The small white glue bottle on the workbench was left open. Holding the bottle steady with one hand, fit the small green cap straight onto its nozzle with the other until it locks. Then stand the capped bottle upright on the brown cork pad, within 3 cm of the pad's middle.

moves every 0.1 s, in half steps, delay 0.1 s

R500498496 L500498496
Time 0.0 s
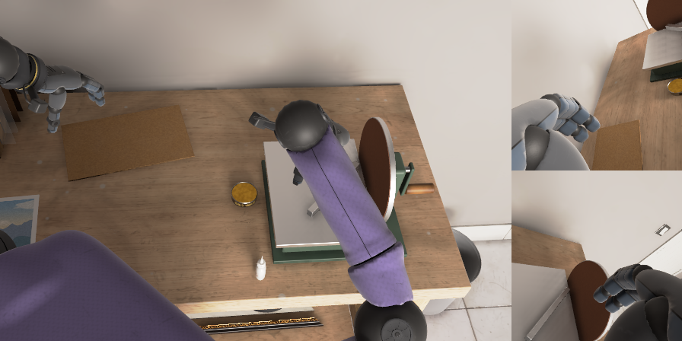C552 R534690404500600500563500578083t517489604i526592607m507592607e552678325 L425699434500600499437499422082t517511604i526408607m507408607e348697417

hold
R500500496e500498500 Le498494498
Re502494498 L500498498e495488495
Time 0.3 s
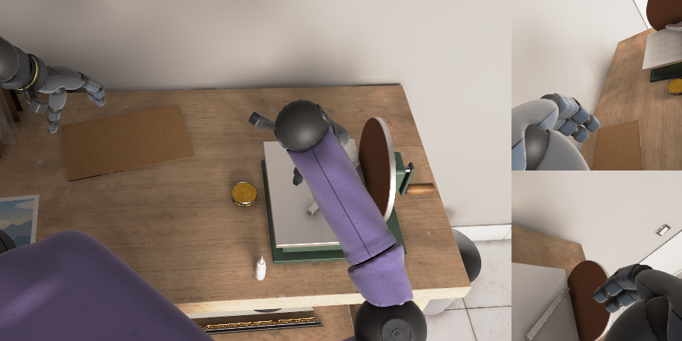C552 R534691404500600500563500578083t517489604i526592607m507592607e552678324 L425699434500600499437499422082t517511604i526408607m507408607e348697417

Re502488496 Le491484493
Re503486494 Le489480491
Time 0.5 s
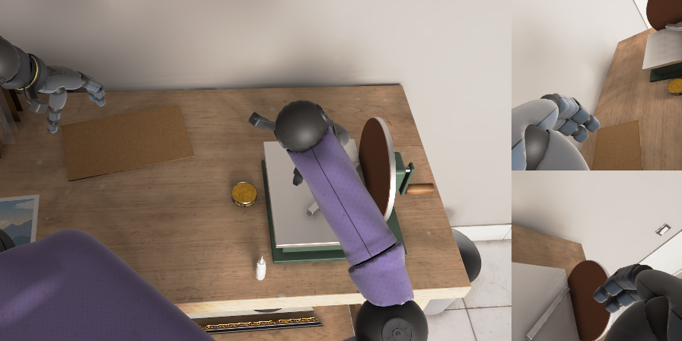C552 R534690404500600500563500578083t517489604i526592607m507592607e553676324 L425699434500600499437499422082t517511604i526408607m507408607e346695416

Re503486494 L500500496e487478490
R502500498e503484494 Le487476490
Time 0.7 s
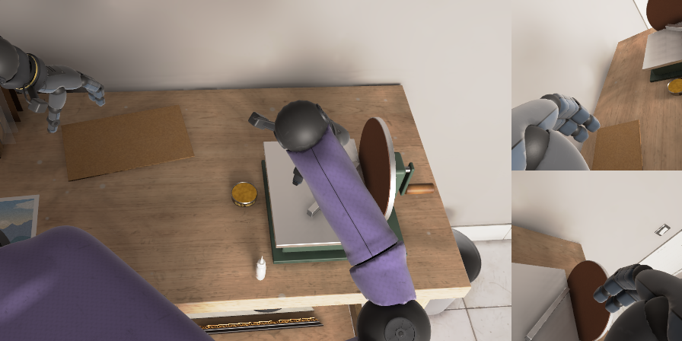C552 R534691404500600500563500578083t517489604i526592607m507592607e553674323 L425699434500600499437499422082t517511604i526408607m507408607e345693415

Re501482494 Le489476489
R500498496e500484496 L500498496e491478491
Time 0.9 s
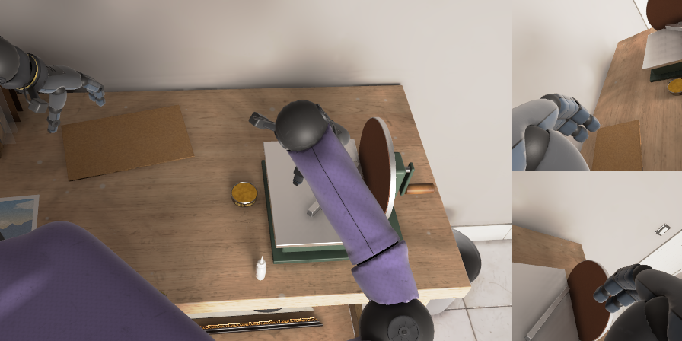C552 R534690404500600500563500578083t517489604i526592607m507592607e553672322 L425699434500600499437499423082t517511604i526408607m507408607e344690414

Re500488496 Le493480493
R500494498e500490498 L500496496e495484495
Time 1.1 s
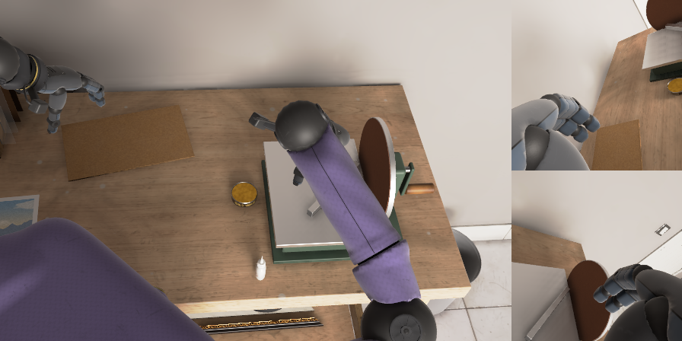C552 R534691404500600500563500578083t517489604i526592607m507592607e553671321 L425699434500600499437499422082t517511604i526408607m507408607e343688413

R500496496e500494500 L498494496e498490498
hold
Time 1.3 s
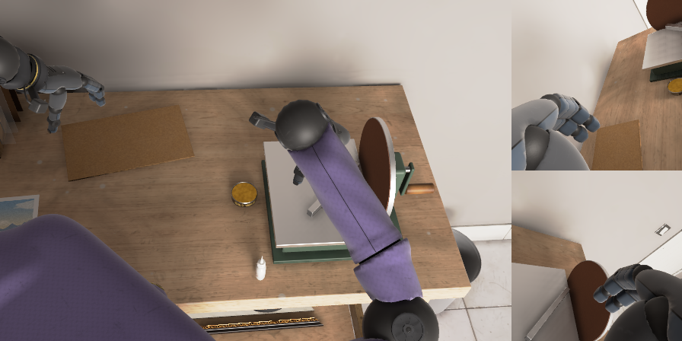C552 R534690404500600500563500578083t517489604i526592607m507592607e553670321 L425699434500600499437499422082t517511604i526408607m507408607e342687412

L500496498
hold
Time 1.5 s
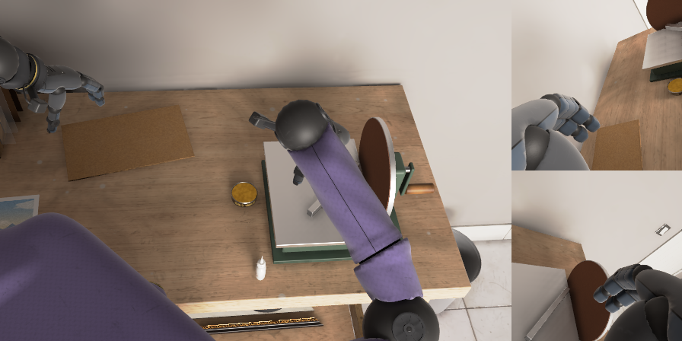C552 R534690404500600500563500578083t517489604i526592607m507592607e553670321 L425699434500600499437499422082t517511604i526408607m507408607e342687412

L500496496
hold
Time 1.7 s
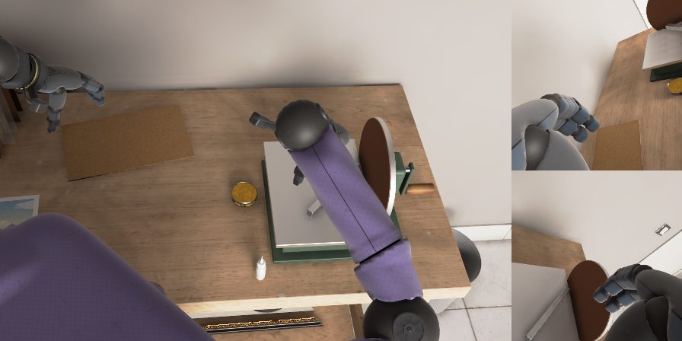C552 R534691404500600500563500578083t517489604i526592607m507592607e553670321 L425699434500600499437499422082t517511604i526408607m507408607e342687412

R499502494502502500500t500509501i500491500m500491500 L499500494500502500500t500491501i500509500m500509500
R495512491506506503500t500511501i500488500m500488500 L499508490500508500500t500489501i500512500m500512500
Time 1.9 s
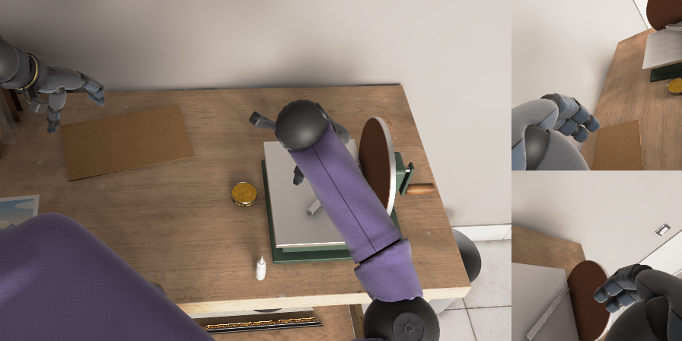C552 R534691404500600500563500578083t517491605i526590607m507590607e553670321 L425699434500600499436499423082t517509605i526410607m507410607e342687412

R490526487512510503500t500513501i500488500m500488500 L498520482502518500500t500487501i500512500m500512500
R484540480517516506500t500505500i500496500m500496500 L497534473502526498500t500488500i500512500m500512500
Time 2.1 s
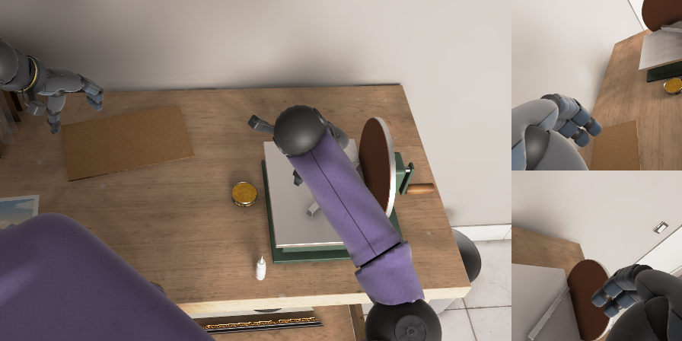C552 R533694403499600504566498575066t517500606i526581607m507581607e555672320 L425702432500600499432500427066t517500606i526419607m507419607e341689411

R483550474521522509500t500505500i500495500m500495500 L496542469500532498500t500488500i500512500m500512500
R481556472523524509500t500506500i500496500m500498500 L494546467500534500500t500497500i500502500m500501500
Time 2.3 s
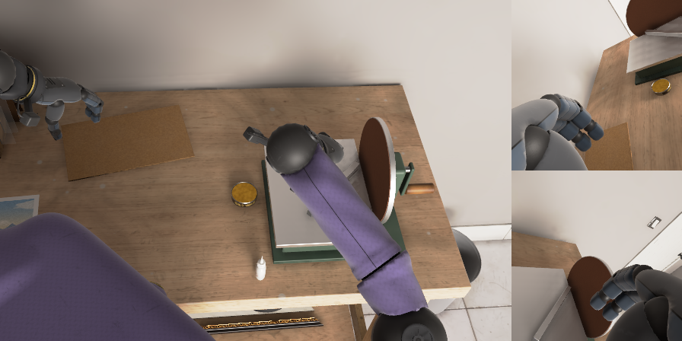C552 R531699401496599512572494570062t517502606i526579607m507579607e558675318 L424707429501600500424500435051t517493606i526426607m507426607e338693408

R479558473523524509500t500502500i500498500 L496548467500536500500t500486499i500509499m500505499
R479560473523524509500t500507500i500496500m500498500 L496550467500536498500t500498500i500502500m500501500
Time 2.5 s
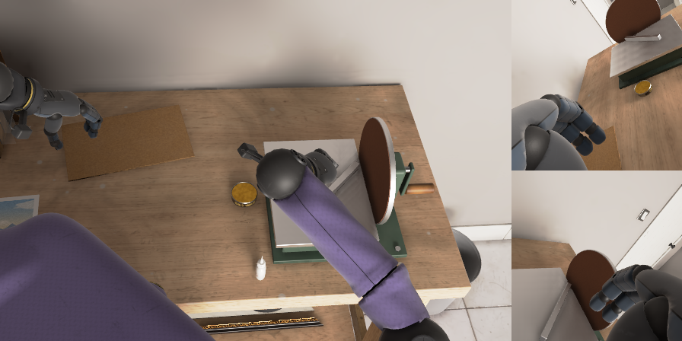C552 R528706399494598521578491562056t517505606i526577607m507577607e560680316 L424712426501600500416500446047t517490606i526427607m507427607e335696405

R479560473525524509500t500499500i500499500 L494548467500536498500t501484498i500513498m500507499
R479560473525524509500m500499500 L494548467500536498500t500498500i500503500m500501500e485530474
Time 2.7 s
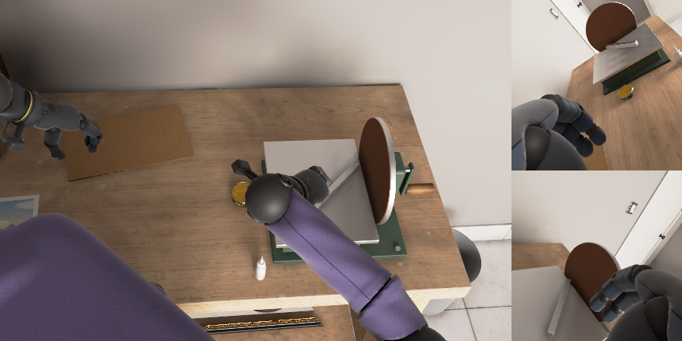C552 R526712396493595530583489554053t517508606i526576607m507576607e561684315 L423718423502600500409501458038t517485605i526431606m507431606e333699402

R479562473523524509500 L496548467500536498500t500503500i500501500m500501500e487526476
R477562473523524509500 L496548467500536498500e491520479
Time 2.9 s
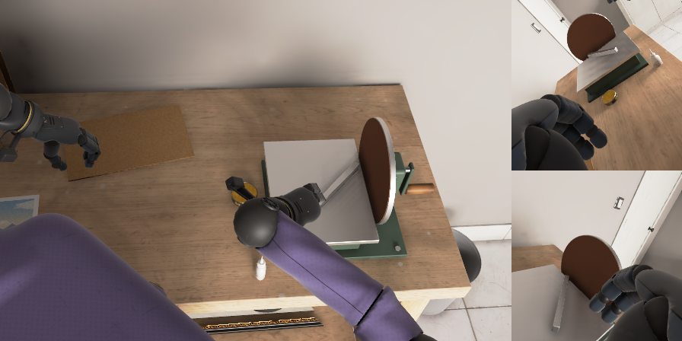C552 R524719394493592539588487546055t517505606i526576607m507576607e562689315 L423723420502600499405502470034t517483605i526433606m507433606e331703399

R477560473525524509500e497536508 L494548467500538500500e490516481
R477560473525524509500e493518511 L494548467500538500500e490514485
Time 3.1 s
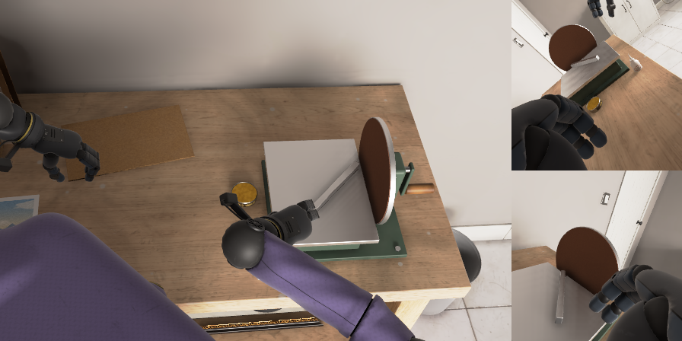C552 R521726391494588548592486536056t517505606i526576607m507576607e562694316 L422729416503600499401502484039t517487605i526432606m507432606e330705397

R477562473523524509500e488508519 L494550467500536498500e494510485
R475568473523524511500e483512526 L494556467500536498500e494508487
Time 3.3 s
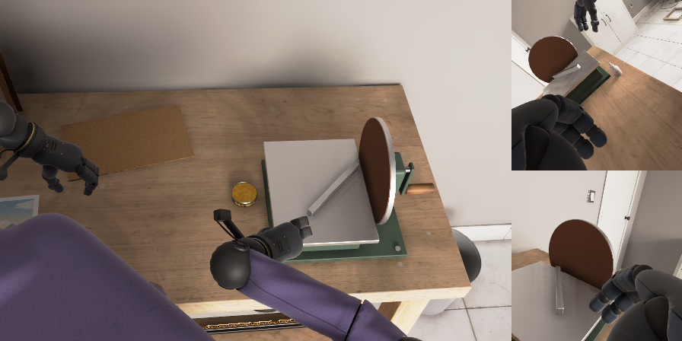C552 R520731390495584554595487529056t517505606i526576607m507576607e561694316 L422733414503600499400503495039t517487605i526432606m507432606e329705396

R475570473525524511500e476520533 L494562465500536498500e497506490
R477568473525524509500e471522537 L496560465502536498500e498502498
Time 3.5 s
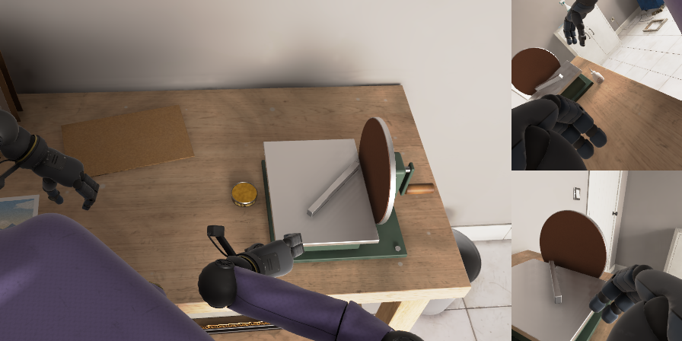C552 R516740386498578563598489517056t517505606i526576607m507576607e558697321 L421741409504600498401504511039t517487605i526432606m507432606e328707393

R481566477525524509500e467524540 L496554469502536500500
R484564482523524509500e465526540 L497550475500536500500e508482519
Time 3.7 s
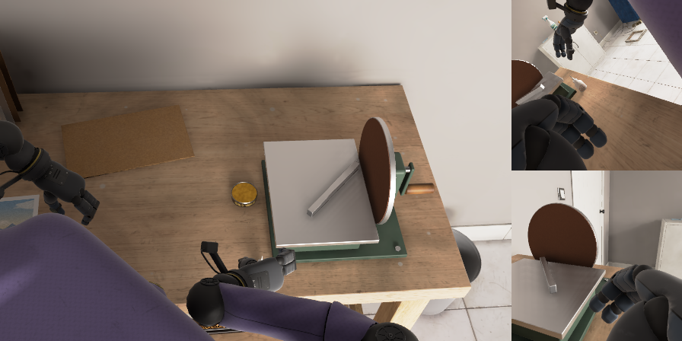C552 R514748384501572570599491507056t517505606i526576607m507576607e555699325 L421748406504600498403504525039t517487605i526432606m507432606e328707393

R490560487523524509500e463528538 L498546484500536498500e513472528
R493554489523524509500e466528532 L499540488500534498500e516470534
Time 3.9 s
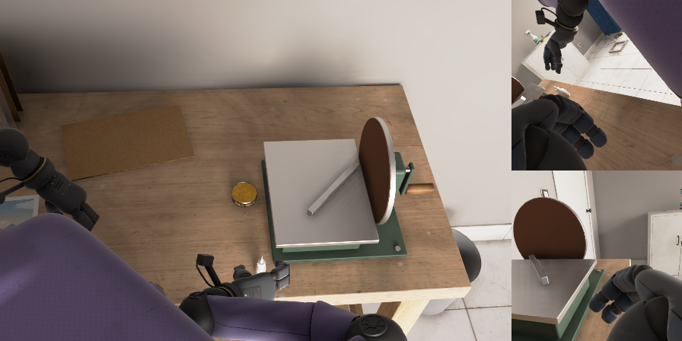C552 R513754383506566575600494498056t517505606i526576607m507576607e551702329 L421753405504600498407505537039t517487605i526432606m507432606e329704396

R495546491519520508500e471528525 L501532492500530498500e520476535
R497534494513514506500e478522515 L501526494500522498500e519484528
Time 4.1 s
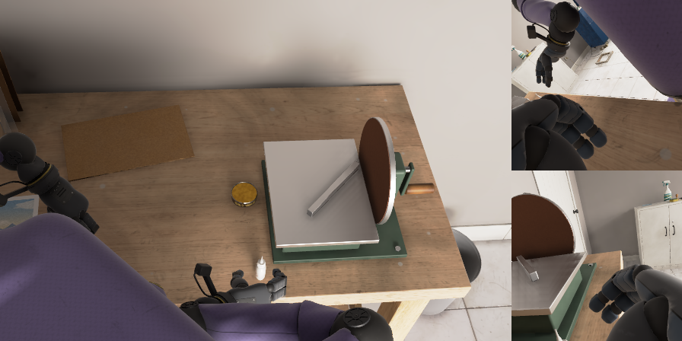C552 R513759383510560579599497490056t517505606i526576607m507576607e547705332 L421757404505600497412505548039t517487605i526432606m507432606e331701399

R498522496509510505500e487514508 L500518496502514500500
R500508498 L500506498502506500500
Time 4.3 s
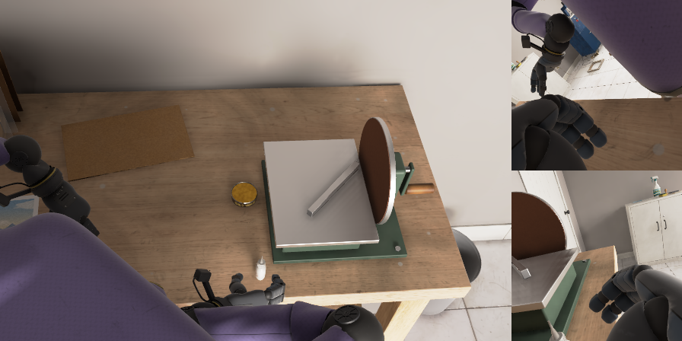C552 R513762383512557581599500486056t517505606i526576607m507576607e546707333 L421759404505600497415505553039t517487605i526432606m507432606e332700401

L498500498500502500500
hold
